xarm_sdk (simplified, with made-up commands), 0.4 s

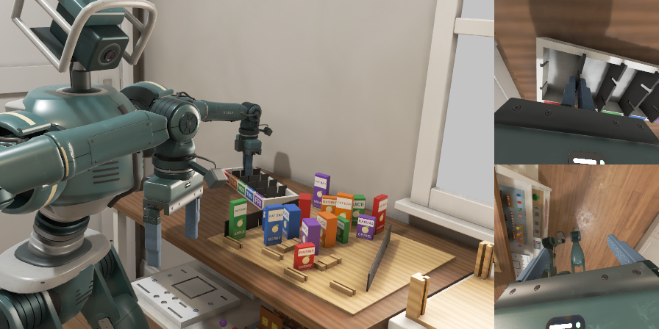R 364 -202 243, 0 0 -100, 0 -100 0, 110. L 77 796 46, 0 0 -100, 75 -67 0, 7. Base. Camera 798 -959 647, -36 88 -29, 92 39 4
right.set_servo_cartesian([364.2, -202.2, 243.2, -180.0, 0.0, 0.0])
right.set_gripper_position(850)
left.set_servo_cartesian([77.2, 796.1, 45.7, -180.0, 0.0, 48.2])
left.set_gripper_position(54)
base.move(0.0, 0.0, 0.0)

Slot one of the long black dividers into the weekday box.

right.set_servo_cartesian([364.3, -202.0, 243.3, -180.0, 0.0, 0.0])
left.set_servo_cartesian([77.0, 796.0, 50.9, -180.0, -0.1, 48.3])
left.set_gripper_position(122)
base.move(-0.1, 0.1, 0.0)
